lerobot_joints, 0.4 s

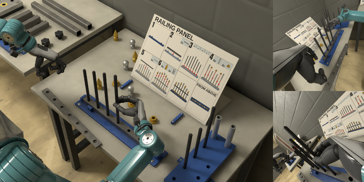R joints 30 15 4 93 90 -74 23, 539 -134 156, -22 97 -11, 97 22 -4, 9, tips 15 35 125, 24 58 125, 7 59 126. L joints 105 63 -93 126 83 -50 36, 456 148 171, -15 -21 -97, -82 58 0, 23, tips 17 -20 107, 16 -74 108, 6 -43 74. Torso joints 216. Base. Camera -44 -760 1117, 51 47 -73, 67 -74 0
{"right_j1.pos": 30.3, "right_j2.pos": 15.5, "right_j3.pos": 4.3, "right_j4.pos": 92.8, "right_j5.pos": 90.3, "right_j6.pos": -73.6, "right_j7.pos": 23.2, "right_grip.pos": 9, "right_thumb_x.pos": 14.8, "right_thumb_y.pos": 35.0, "right_thumb_z.pos": 124.6, "right_index_x.pos": 23.5, "right_index_y.pos": 58.3, "right_index_z.pos": 125.1, "right_middle_x.pos": 6.8, "right_middle_y.pos": 59.1, "right_middle_z.pos": 125.7, "left_j1.pos": 105.0, "left_j2.pos": 63.1, "left_j3.pos": -92.9, "left_j4.pos": 126.2, "left_j5.pos": 83.4, "left_j6.pos": -50.0, "left_j7.pos": 35.6, "left_grip.pos": 24, "left_thumb_x.pos": 16.6, "left_thumb_y.pos": -20.1, "left_thumb_z.pos": 106.5, "left_index_x.pos": 16.4, "left_index_y.pos": -73.7, "left_index_z.pos": 107.8, "left_middle_x.pos": 6.0, "left_middle_y.pos": -43.3, "left_middle_z.pos": 74.0, "t1.pos": 216.4, "forward.pos": 0.0, "left.pos": 0.0, "turn_left.pos": 0.0}

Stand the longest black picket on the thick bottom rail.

{"right_j1.pos": 30.4, "right_j2.pos": 15.5, "right_j3.pos": 4.2, "right_j4.pos": 92.9, "right_j5.pos": 90.3, "right_j6.pos": -73.6, "right_j7.pos": 23.3, "right_grip.pos": 23, "right_thumb_x.pos": 14.8, "right_thumb_y.pos": 27.4, "right_thumb_z.pos": 124.2, "right_index_x.pos": 23.5, "right_index_y.pos": 66.3, "right_index_z.pos": 125.2, "right_middle_x.pos": 6.8, "right_middle_y.pos": 66.1, "right_middle_z.pos": 125.3, "left_j1.pos": 105.0, "left_j2.pos": 63.0, "left_j3.pos": -92.9, "left_j4.pos": 126.2, "left_j5.pos": 83.4, "left_j6.pos": -50.0, "left_j7.pos": 35.6, "left_grip.pos": 24, "left_thumb_x.pos": 16.8, "left_thumb_y.pos": -19.6, "left_thumb_z.pos": 106.5, "left_index_x.pos": 16.4, "left_index_y.pos": -74.2, "left_index_z.pos": 108.6, "left_middle_x.pos": 6.0, "left_middle_y.pos": -43.3, "left_middle_z.pos": 74.1, "t1.pos": 216.3, "forward.pos": 0.1, "left.pos": -0.1, "turn_left.pos": 0.0}
